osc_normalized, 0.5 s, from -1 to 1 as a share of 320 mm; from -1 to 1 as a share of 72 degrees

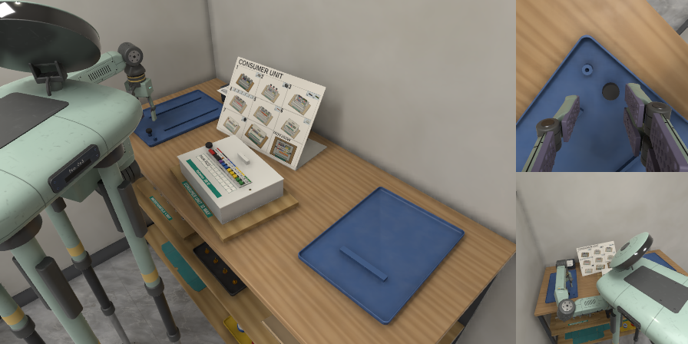R 625 183 103, -1 -1 -100, -19 98 -1, 46. Base. Camera -383 -712 829, 71 31 -63, 37 -93 -4

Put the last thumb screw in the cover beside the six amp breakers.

[0.010, 0.030, -0.046, 0.002, -0.003, 0.010, 0.24, 0.000, 0.000, 0.000]
